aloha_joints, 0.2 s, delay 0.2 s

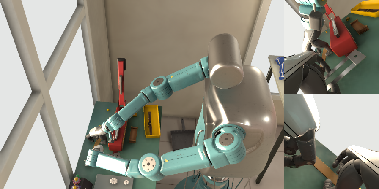R joints 70 -5 -88 35 32 -51 69, 649 -24 797, 3 -1 -100, 99 -12 3, 21, tips 17 22 107, 17 72 108, 6 44 74. L joints 70 12 -73 33 104 -56 -64, 599 92 813, -6 -4 -100, -33 94 -2, 18, tips 18 -24 106, 17 -69 108, 6 -45 63. Torso joints 319. Base. Camera 309 914 2119, 8 -71 -70, -99 -11 0
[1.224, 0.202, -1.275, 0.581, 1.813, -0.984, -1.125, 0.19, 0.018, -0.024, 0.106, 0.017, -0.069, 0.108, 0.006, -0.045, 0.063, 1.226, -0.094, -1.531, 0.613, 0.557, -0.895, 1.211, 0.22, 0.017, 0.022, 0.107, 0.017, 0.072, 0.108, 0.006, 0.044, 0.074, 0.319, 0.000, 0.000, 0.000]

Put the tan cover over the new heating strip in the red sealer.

[1.225, 0.201, -1.275, 0.578, 1.814, -0.985, -1.126, 0.03, 0.018, -0.030, 0.104, 0.019, -0.060, 0.105, 0.006, -0.045, 0.063, 1.222, -0.102, -1.530, 0.595, 0.556, -0.885, 1.209, 0.16, 0.017, 0.027, 0.106, 0.018, 0.067, 0.108, 0.006, 0.044, 0.074, 0.319, 0.000, 0.000, 0.000]
